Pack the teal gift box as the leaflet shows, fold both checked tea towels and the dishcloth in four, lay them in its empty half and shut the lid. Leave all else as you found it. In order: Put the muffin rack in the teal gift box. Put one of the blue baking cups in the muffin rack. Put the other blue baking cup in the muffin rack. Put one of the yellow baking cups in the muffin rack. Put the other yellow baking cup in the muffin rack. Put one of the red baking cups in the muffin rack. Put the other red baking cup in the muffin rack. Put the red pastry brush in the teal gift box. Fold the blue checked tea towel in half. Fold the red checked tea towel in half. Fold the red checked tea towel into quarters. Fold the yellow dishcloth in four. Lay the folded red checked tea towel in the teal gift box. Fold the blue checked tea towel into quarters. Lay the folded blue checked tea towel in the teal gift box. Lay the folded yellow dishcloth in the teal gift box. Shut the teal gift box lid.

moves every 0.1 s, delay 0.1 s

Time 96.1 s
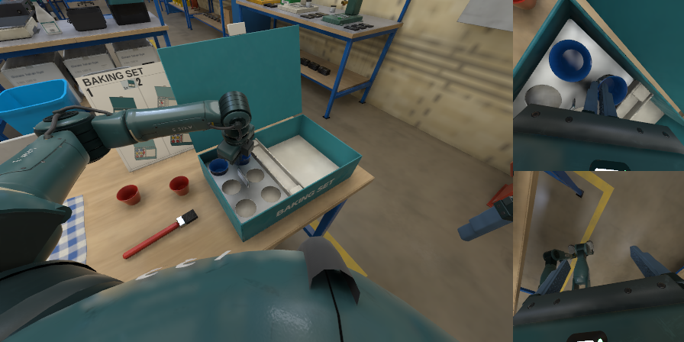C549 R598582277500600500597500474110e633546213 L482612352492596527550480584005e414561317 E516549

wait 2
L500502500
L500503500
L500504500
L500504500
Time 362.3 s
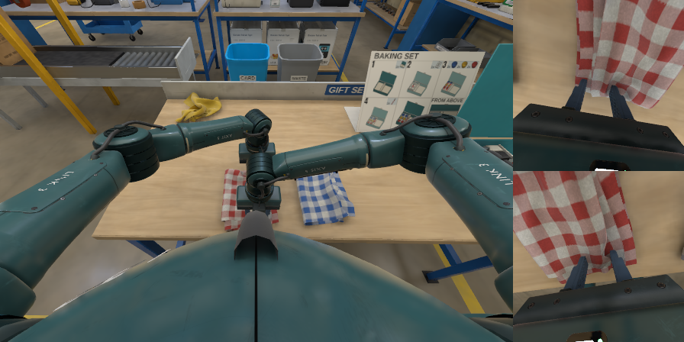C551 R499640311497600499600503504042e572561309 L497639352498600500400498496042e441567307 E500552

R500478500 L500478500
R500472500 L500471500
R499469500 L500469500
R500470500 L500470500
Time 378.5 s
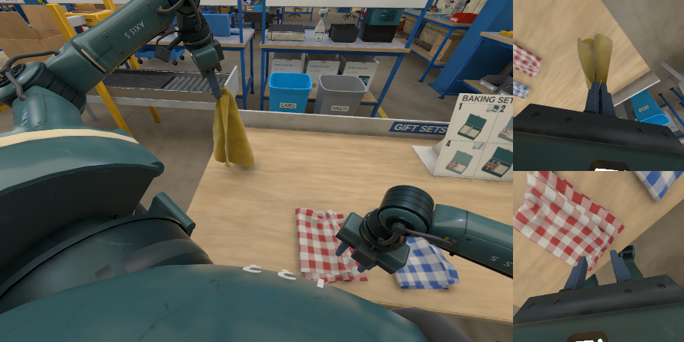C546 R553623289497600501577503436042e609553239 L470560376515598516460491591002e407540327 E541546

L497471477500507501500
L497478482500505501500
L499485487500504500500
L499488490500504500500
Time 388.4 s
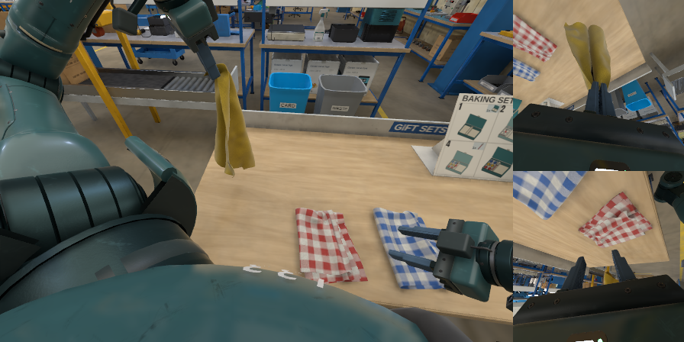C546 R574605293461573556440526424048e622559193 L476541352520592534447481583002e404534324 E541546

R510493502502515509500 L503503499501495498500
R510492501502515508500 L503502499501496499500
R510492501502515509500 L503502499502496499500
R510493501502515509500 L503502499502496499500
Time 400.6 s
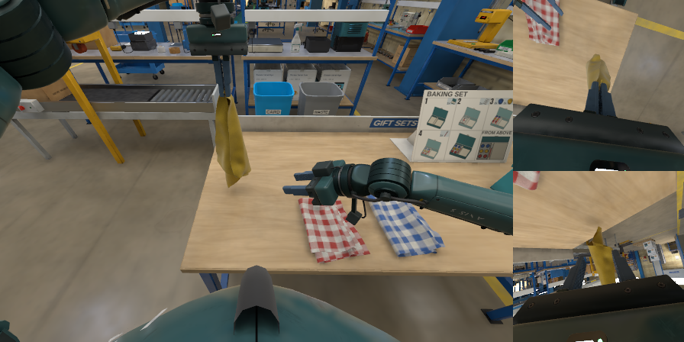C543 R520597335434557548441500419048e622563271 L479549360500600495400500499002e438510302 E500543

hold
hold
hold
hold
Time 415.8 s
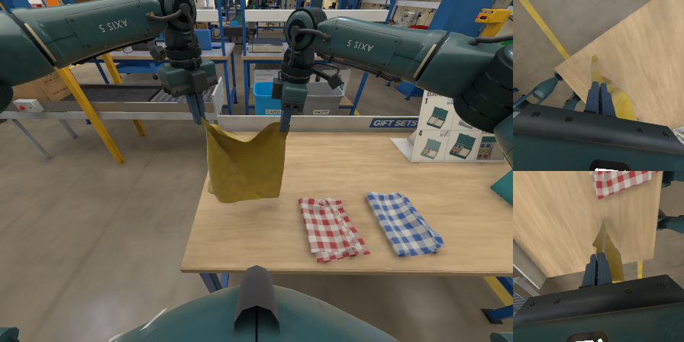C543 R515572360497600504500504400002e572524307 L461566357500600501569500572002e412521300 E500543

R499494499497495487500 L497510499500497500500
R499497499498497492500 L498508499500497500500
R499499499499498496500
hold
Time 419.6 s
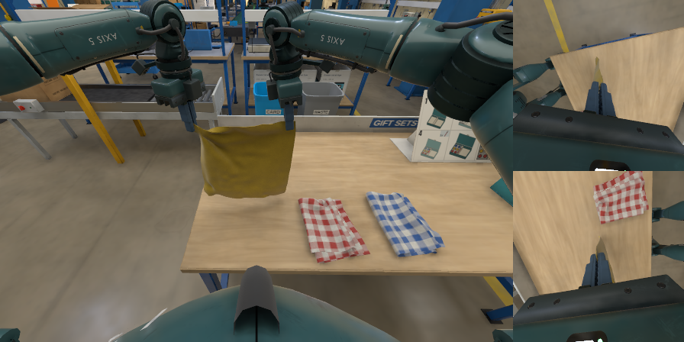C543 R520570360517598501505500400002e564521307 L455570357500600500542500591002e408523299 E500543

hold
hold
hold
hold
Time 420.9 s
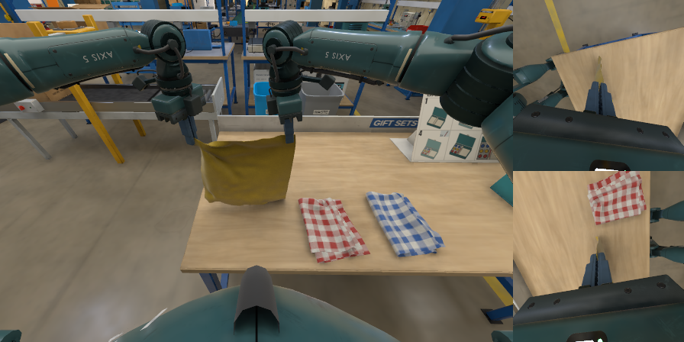C543 R520579353517598501505500400002e571523307 L456578350500600500542500591002e402526296 E500543

R500515482 L500515482
R500515482 L501514482
R501515482 L501515482e490503494
R501515481 L501515482e491502494
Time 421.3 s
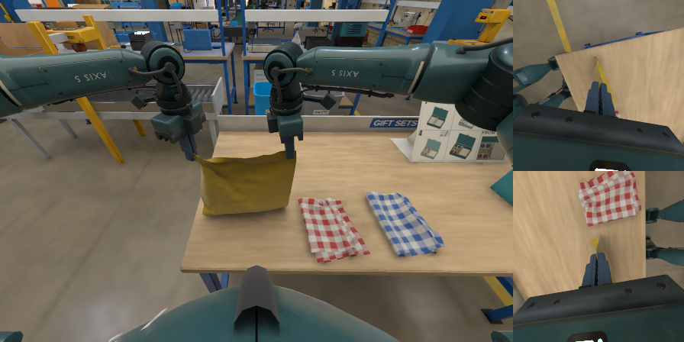C543 R520584346517598501505500400002e575524306 L456584343500600500543500591002e398528294 E500543

R501515482 L501515482
R501515483 L501515482
R501515483 L500516482
R501516482 L500516482
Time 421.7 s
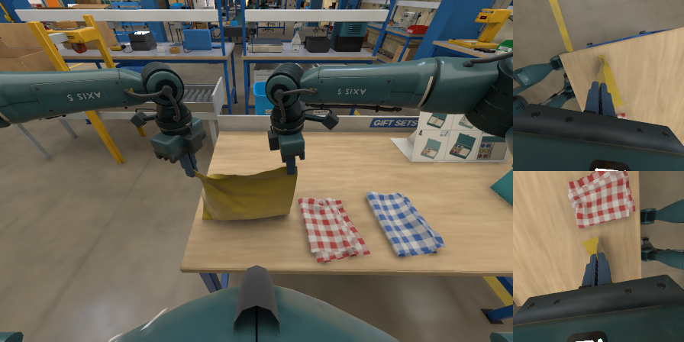C543 R521592337517598501505500400002e579527306 L457591334500600500543500590002e394530292 E500543

R500516482 L501516483500499500500
R500516483 L501516483
R501516483 L500516483
R501516482 L500515482
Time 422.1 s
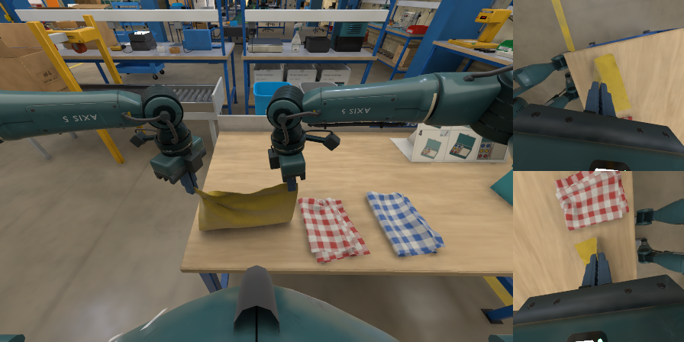C543 R521598330517598501505500400002e581529306 L457597327500600500542500591002e392532290 E500543

R501515482 L501515482
R501515482 L501515482
R501515482 L501515482
R501515482 L501515482
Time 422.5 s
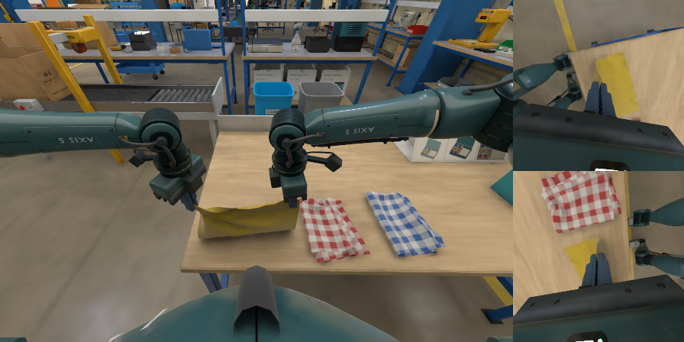C543 R521606321517598501505500400002e583533305 L457605318500600500542500591002e389536289 E500543

R501514483 L500515483e497503498
R500511486 L500512486
R500508490 L501508490
R500505495
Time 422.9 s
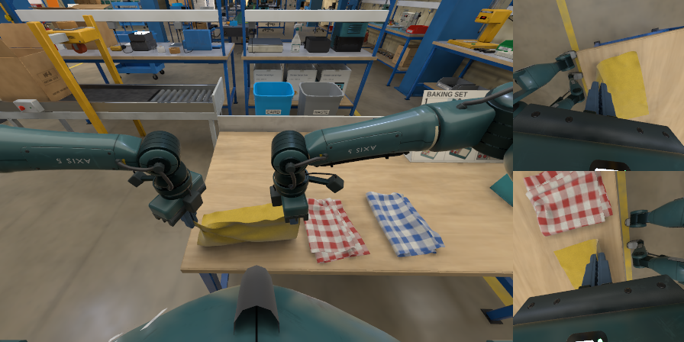C543 R522611314517599501505500400002e584535306 L458611311500600500542500591002e388538288 E500543

hold
hold
hold
hold
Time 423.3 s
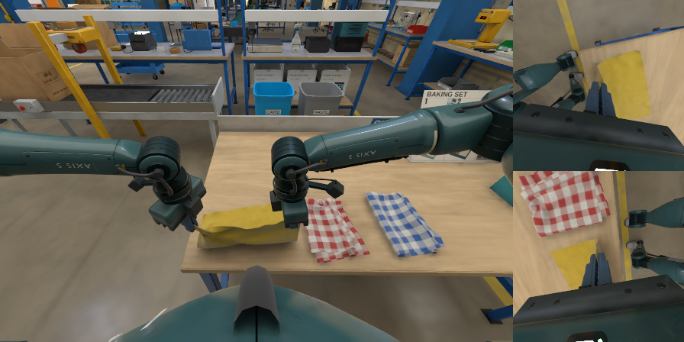C543 R522612314517599501505500400002e584535306 L458611311500600500542500591002e388538288 E500543

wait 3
R500502505500499500500 L499503503
R500504510500497501500 L499506508500501501500
R499507515499496502500 L500509512500502500500
R499509518499495503500 L500511515500503500500
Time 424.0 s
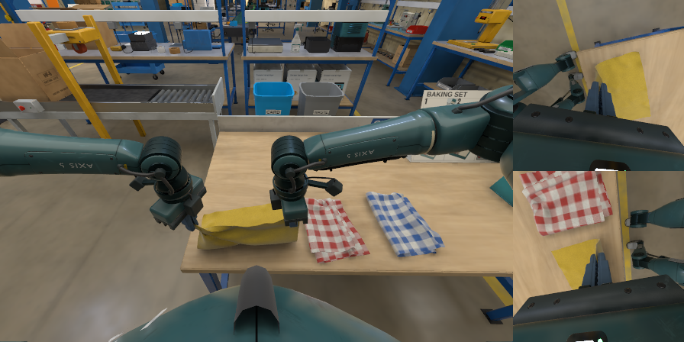C543 R522613316517599501507500400002e584536306 L458613312500600500543500590002e389538289 E500543

R499510520500494503500 L499512515500503500500
R499510520500494503500 L499512515500502500500
R499511518499495503500 L499512515500502500500
R499512518500495502500 L499512515500502500500
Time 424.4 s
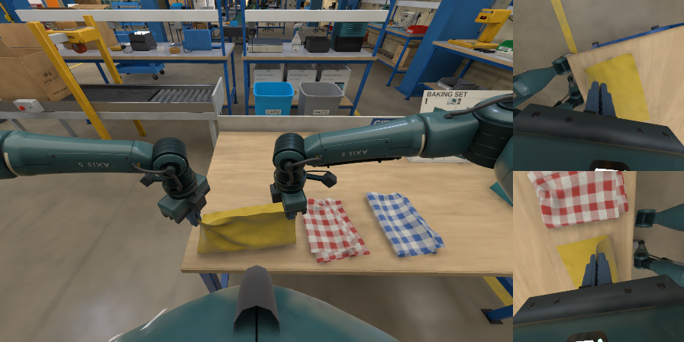C543 R521617324512599501515499401002e584539306 L457618319500600500546500589002e391541291 E500543

R499512518500495502500 L499512514501502500500
R499512518500495502500 L499513514501502500500
R500512518500496503500e495505502 L499513515500502500500
R499514517500496503500e496506502 L499513515500502500500
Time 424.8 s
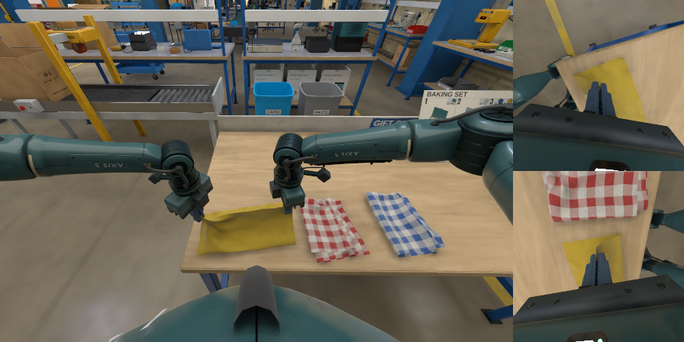C543 R521623332509600501522499403002e582543307 L457623325500600500549500587002e393544293 E500543

R499514517500495502500 L499513514500502500500e507504505
R500514516499495502500 L499513514500502500500
R500513517500495503500 L499513514501502500500
R500515517500495503500 L499515514501502500500
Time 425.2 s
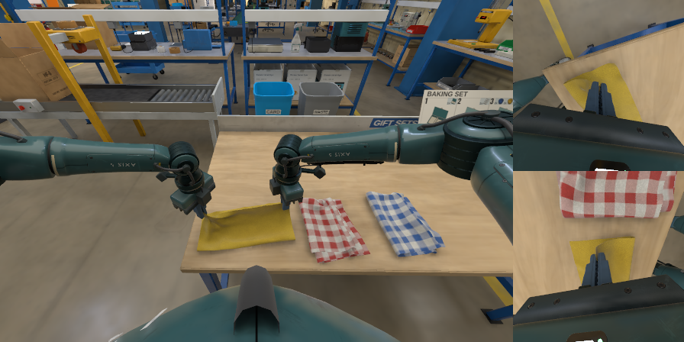C543 R520628339506600500529499404002e580546307 L456629332500600500552500585002e397546295 E500543

R499514517500494503500 L499514514500502500500
R499515516500495502500 L499514513500502500500
R499517513500496502500 L500515511500502500500
R499517510500497502500 L499516508
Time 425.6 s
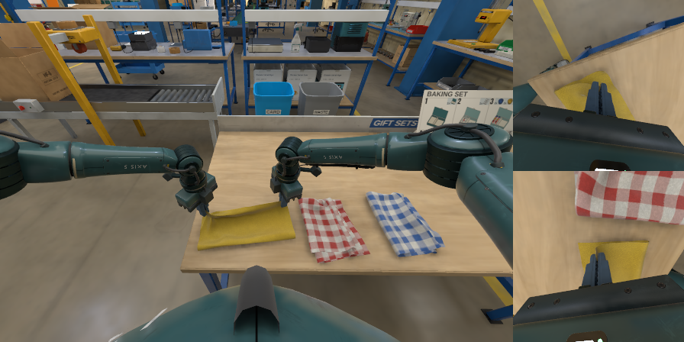C543 R520635346502600500536499407002e577552308 L456635338500600500555500584002e400550297 E500543

R500514507 L499513505
R500510504 L500510502
R500506501 L500505501
hold
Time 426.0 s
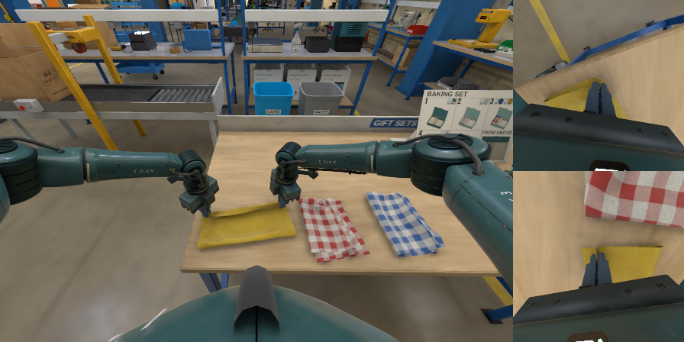C543 R520642350500600500539500408002e575556308 L456641340500600500555500583002e403553298 E500543

hold
L500500500500501500500
hold
hold
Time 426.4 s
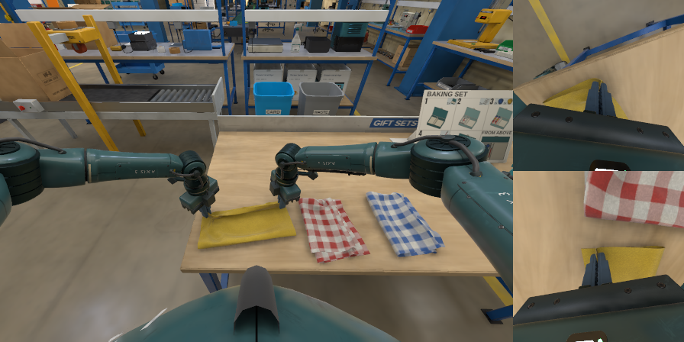C543 R520642350500600500539500408002e575556308 L456641340500600500556500583002e403553298 E500543

R500500500500501500510 L500500500500499500510
R500500501500502500514 L500500500500499500515
R500499502500503500500 L501500500500498500500
R500499502500504500510 L501500501500498500509
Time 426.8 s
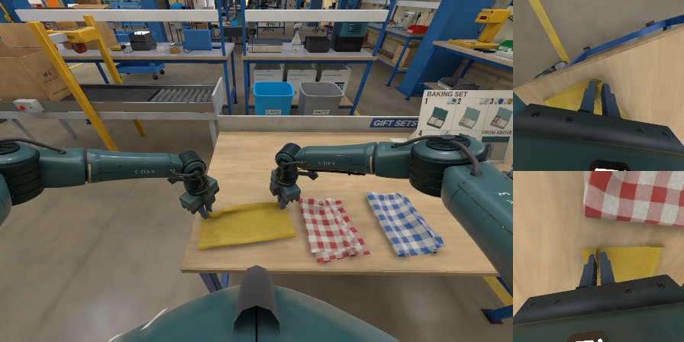C543 R520642350500600500537500407012e575556308 L456641340500600500555500583017e403553298 E500543

R499499505500506500500 L503500503500497500500
R499500507500509500504 L505500505500496500506
R500500510500511500500 L508500509500496500500
R500500514500512500500 L509500512500496500500
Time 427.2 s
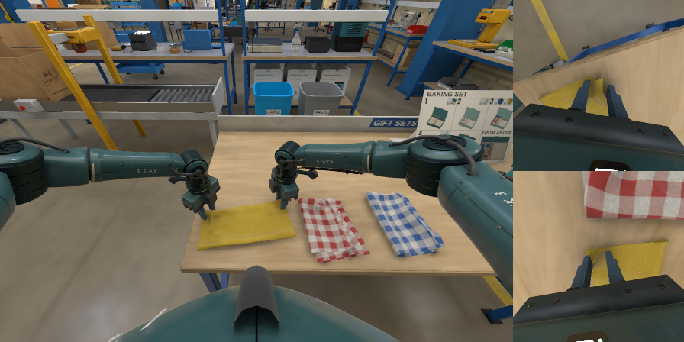C543 R520642352500600500526500404026e573557308 L457641342500600500551500586032e405554300 E500543

R499500516500511500500 L509500514500497500500
R499500515500509500500 L508500515500498500500
R500500513500508500500 L507499515501498500500
R501499510500508500503 L506499514501498500500
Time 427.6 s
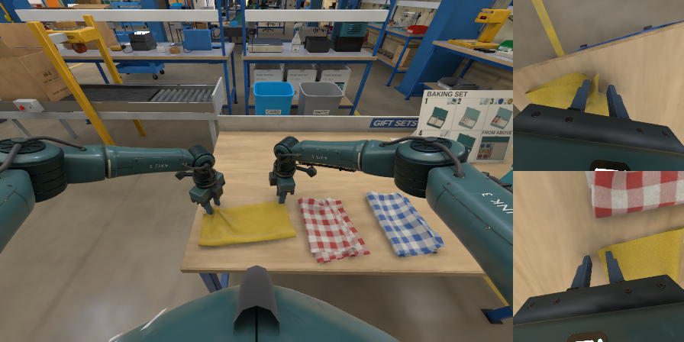C543 R519641359500600500511500401026e568558309 L461641348500600500547500588032e411555302 E500543

R501496506500506500500 L503498510
R501494503500504500504 L501497507500499500503
R502491502500503500500 L500492505
R502488502500503500500 L500488503
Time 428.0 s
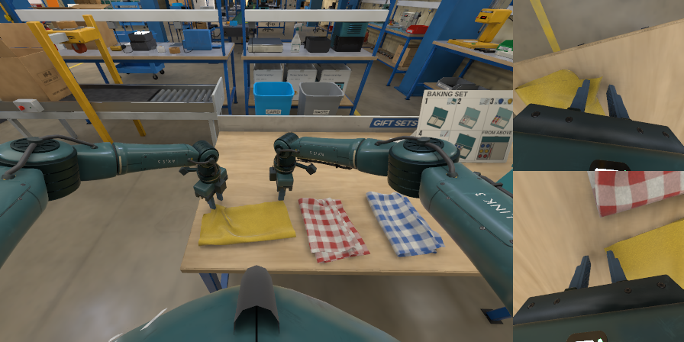C543 R520640361500600500503500400030e567558309 L462640352500600500545500589034e413556303 E500543

R502485501500503500500 L499484502
R502483501500503500503 L499483501
R502485501500503500500 L499485501
R502490500 L499489500
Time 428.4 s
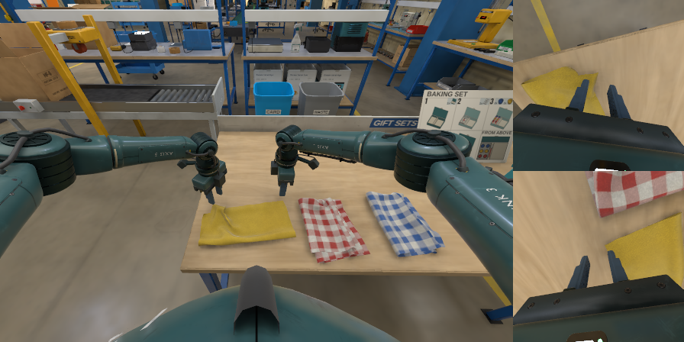C543 R521633362500600500498500400033e569554310 L462633353500600500545500589035e412552303 E500543

R501495500 L499495500
hold
R500500500
hold
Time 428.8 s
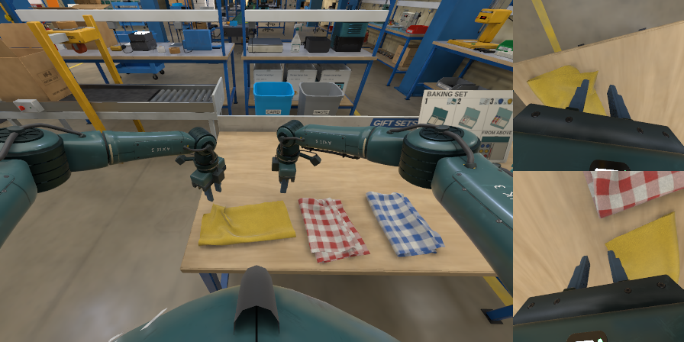C543 R521631362500600500497500400033e570553310 L461631353500600500545500589035e411551303 E500543

L500500500500501500505
L500503498500504500500
L499508495500507500510
L498513494500511500500
L499516494500513499500
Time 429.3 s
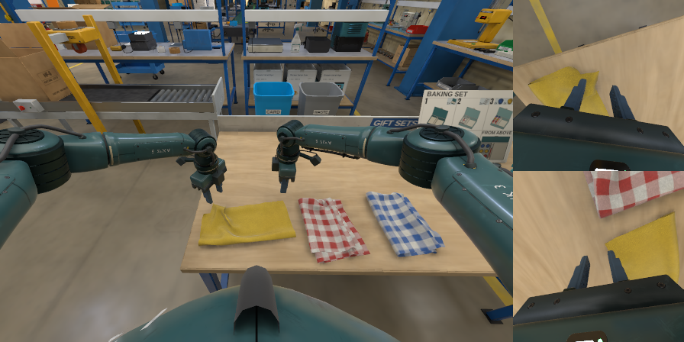C543 R521631362500600500497500400033e570553310 L461633352500600500550500587047e411552303 E500543

L500517496500510499500
L500517498500506500500
L500514500500503500500
L499509500500501500503
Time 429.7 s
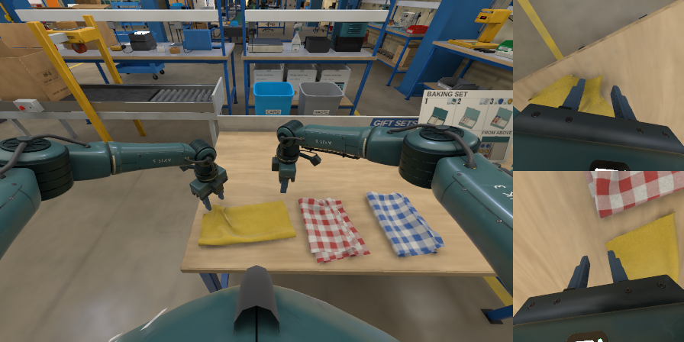C543 R521631362500600500497500400033e570553310 L461641350500600500563500578047e411556303 E500543

L500504500
hold
hold
L500500500
